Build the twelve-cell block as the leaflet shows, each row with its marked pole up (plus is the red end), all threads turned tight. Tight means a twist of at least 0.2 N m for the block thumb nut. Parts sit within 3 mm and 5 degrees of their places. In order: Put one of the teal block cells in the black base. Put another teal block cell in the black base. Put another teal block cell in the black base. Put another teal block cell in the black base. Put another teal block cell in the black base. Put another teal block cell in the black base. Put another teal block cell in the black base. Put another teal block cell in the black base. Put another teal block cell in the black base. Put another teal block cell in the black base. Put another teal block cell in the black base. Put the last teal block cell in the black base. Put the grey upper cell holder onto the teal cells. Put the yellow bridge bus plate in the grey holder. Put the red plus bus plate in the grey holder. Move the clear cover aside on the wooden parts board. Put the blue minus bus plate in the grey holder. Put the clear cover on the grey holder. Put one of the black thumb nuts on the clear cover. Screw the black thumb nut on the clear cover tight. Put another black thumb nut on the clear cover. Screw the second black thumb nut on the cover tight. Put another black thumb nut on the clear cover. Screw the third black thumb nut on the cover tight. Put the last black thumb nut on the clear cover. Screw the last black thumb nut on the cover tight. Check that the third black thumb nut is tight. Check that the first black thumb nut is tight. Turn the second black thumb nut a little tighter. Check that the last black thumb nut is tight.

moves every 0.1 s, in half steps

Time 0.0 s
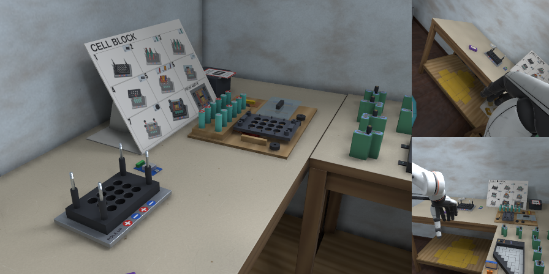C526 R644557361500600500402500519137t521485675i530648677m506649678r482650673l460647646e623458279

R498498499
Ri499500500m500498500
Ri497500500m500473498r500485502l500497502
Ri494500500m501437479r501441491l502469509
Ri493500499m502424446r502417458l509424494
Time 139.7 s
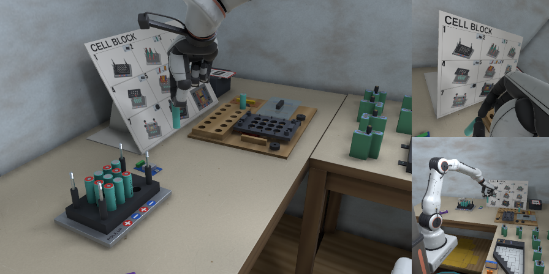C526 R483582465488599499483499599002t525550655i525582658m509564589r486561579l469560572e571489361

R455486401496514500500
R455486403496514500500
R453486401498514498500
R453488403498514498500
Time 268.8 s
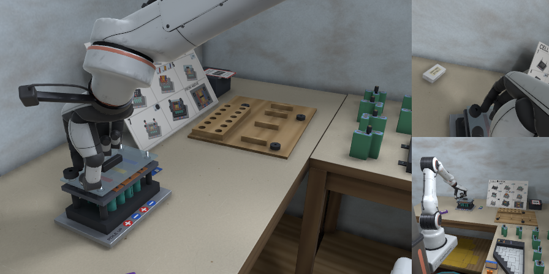C526 R446593399488599497453497588017t524540654i524595657m509562606r486557594l470556584e565488347

R482498557
R466502528i500499500
R467500480i500501500
R458494473t501501500
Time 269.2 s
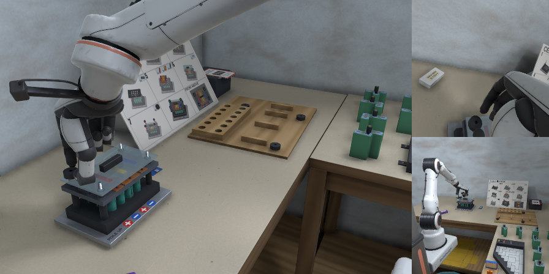C526 R440593402488599497453497588019t521537655i524592656m509562606r486557594l470556584e560490350

R449496482t504503500
R482498469t504507499
R525498450t503507498
R542494475t501502499
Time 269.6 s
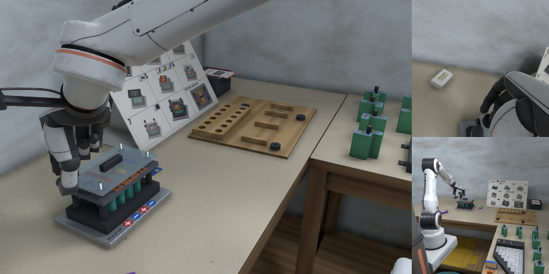C526 R438592395488599498453496588015t526542654i524594657m509562606r486557594l470556584e558491348

R537496517t499499500
R546502527
R551500516i500495499
R520500533
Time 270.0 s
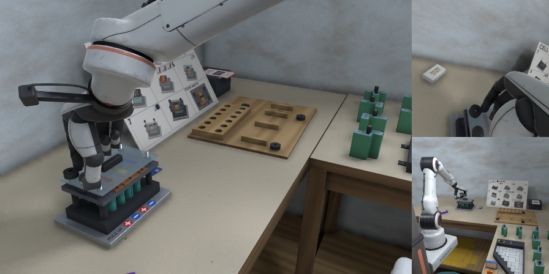C526 R446592399488599497453496588016t524540654i524594657m509562606r486557594l470556584e565488347

R482500557i500495499
R468502528i500499500
R473498478i500501500
R484494465
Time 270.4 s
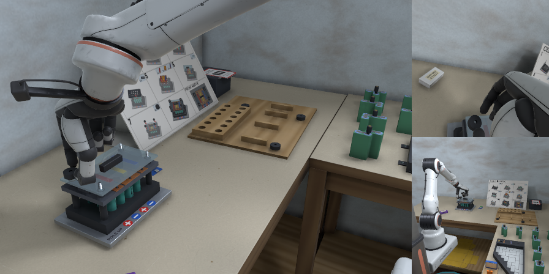C526 R441593402488599497453497588017t522539655i524592656m509562606r486557594l470556584e560490350

R496496478502498502500t504502500
R503498492500486500500t503502500
R502498498500474500500t501501500
R502496502500480500500
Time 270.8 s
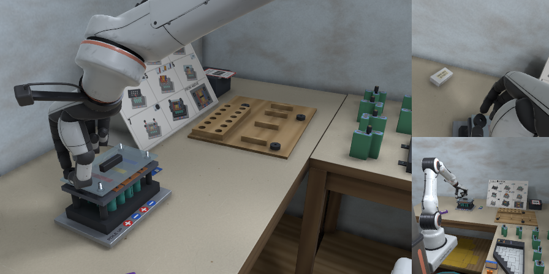C526 R440593400489599497442496582016t525541655i524593656m509562606r486557594l470556584e561490349

Rt499500500
hold
hold
R502500498t500502500i500497500
Rt500505500i500495500
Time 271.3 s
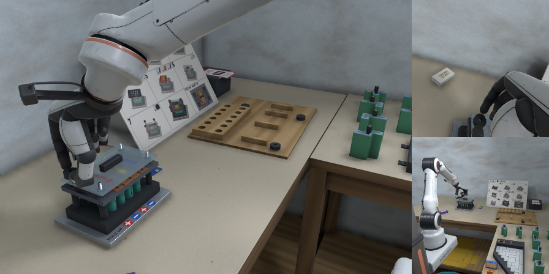C526 R440593400489599496442497581014t524541655i524591657m509562606r486557594l470556584e562490349

R500500498
R500500500500502502500t500499500i501495500
R502500500500514500500i500495500
R502498500500528500500t501505498i501495498m500500498r500500498l500500499
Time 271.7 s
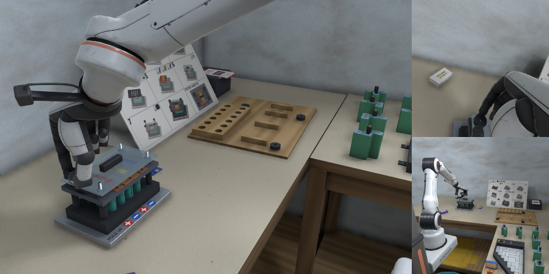C526 R440593400488599497448497585012t524541655i525587657m509562606r486557594l470556584e561490349

R502498498500534500500t502513495i502490494m500499495r500500496l500500496
R502498498500536500500t502518493i503485491r500500496l501501496
R502498500500536500500t502516493m500500495r500500496l501501496
R502496500500536500500t502517494i503484493m500500495r500500496l501501497
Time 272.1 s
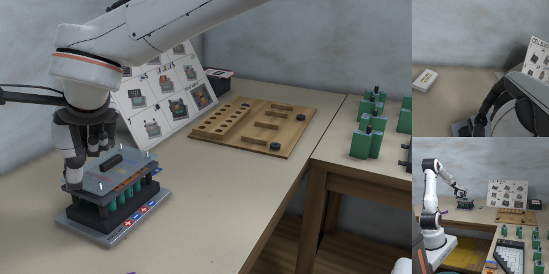C526 R440593400487599499472497596008t524545654i525586655m509561599r486557589l470557579e557491348

R502496500502534500500m500500495r500500496l501501497
R502496500502534498500m500500496r500501496l500501497
R502498500500536498500t504517493m500500496r500501496l500501497
R502498500500536500500m500500496r499501496l500501497
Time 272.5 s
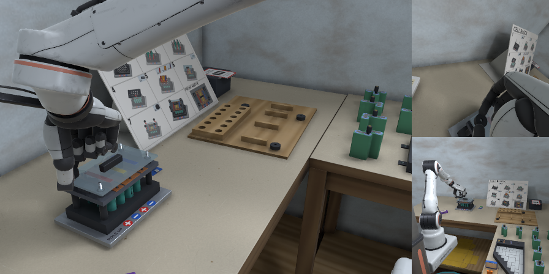C526 R440593400488599503498496600008t523545654i526585656m509561593r486558584l470558575e550495347

R502498500500534500500
R502498500500534500500m500501497r499501497l500501497
R502498500500536498500
R502498500500536498500m500502498r500502498
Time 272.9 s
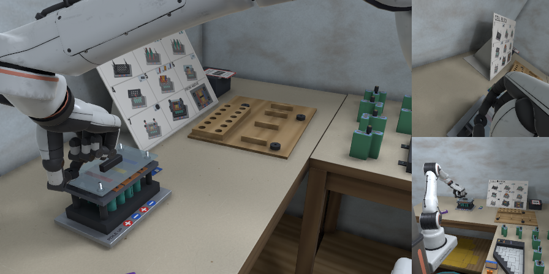C526 R440593400489599507525496597008t524545654i526585656m509562590r486559580l469559572e543499347

R500498500498536500500
R500498500498536500500
R502498500500534500500
R502498500500534498500
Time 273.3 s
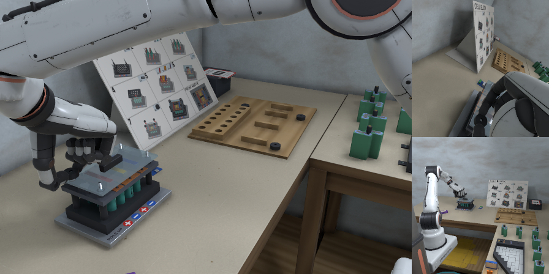C526 R441593400491599509549497587009t524545654i526585656m509563589r486560580l469559572e535505348

R500498502500536498500
R500498502500536500500
R502498502500536500500
R502498500498532500500
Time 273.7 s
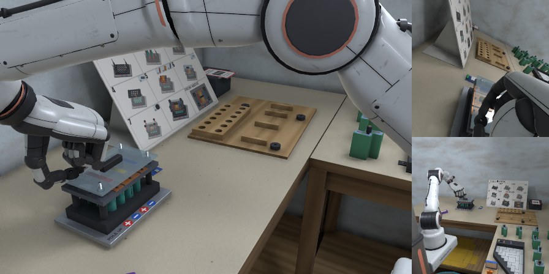C526 R441593400494599511570496571009t523545654i526586656m509563589r486560580l469559572e527514349

R502498502498520500500
R502498502
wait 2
Rt502509497i501492497
Rt500501500i500499500
Rt500499500i500501500
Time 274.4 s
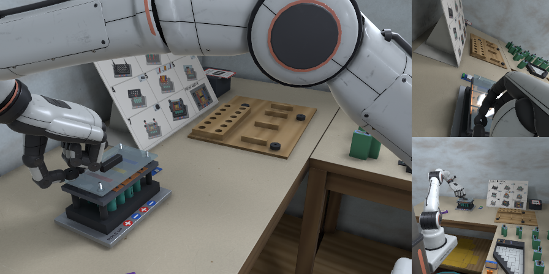C526 R441593400495599511574497567009t523544654i526586657m509563589r486560580l469559572e524517350

Rt500499500i500501500
Rt501498499i500502499
Rt501498500i500502500
Rt501496501i499506500m500499506r500500504l501498505
Rt501497500i499504500m500498510r500498505l500498505
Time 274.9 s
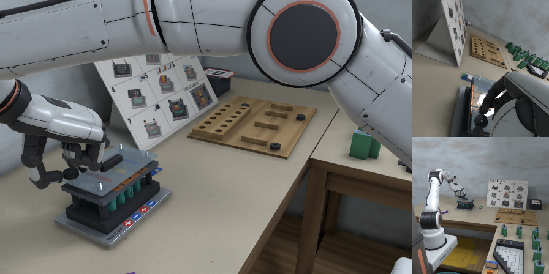C526 R440593400495599511574497567016t523540655i525592657m509562593r486560582l469558575e524517351

Rt501500500m500498511r500496506l501498508
Rm499500509r500498507l501498506
Rm499501506r500499506l500500504
Rr500501505l500500502
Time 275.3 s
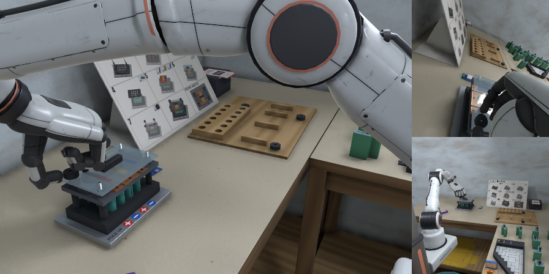C526 R440593400495599511574497567016t524540655i524593657m508562604r486557590l469556582e524517350

Rm500500502r500500503l500500502
Rr500500503
R502496500500486500500l501500502
R504494500500460500500l501499501
